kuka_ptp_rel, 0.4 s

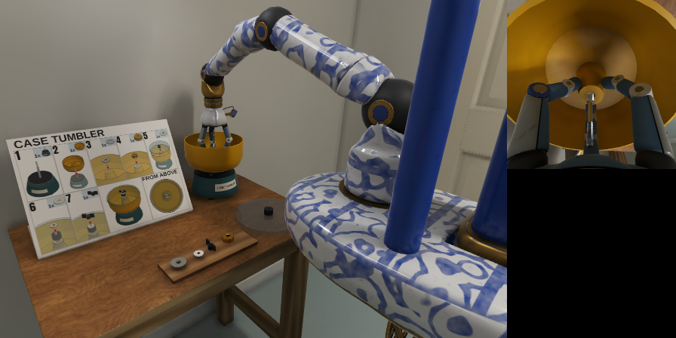R joints -3 60 -10 61 9 60 -160, 666 -21 152, 0 -1 -100, -90 44 0, 36, tips 0 -26 145, 22 12 145, -24 13 146. Torso joints 573. Base. Camera -223 613 510, 68 -63 -36, -67 -74 3

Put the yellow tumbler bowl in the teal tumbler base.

GRIP(42.1)
SET_thumb({thumb_x 0.0, thumb_y -9.4, thumb_z 3.0})
SET_index({index_x 11.6, index_y 5.1, index_z 4.3})
SET_middle({middle_x -12.9, middle_y 6.5, middle_z 4.9})
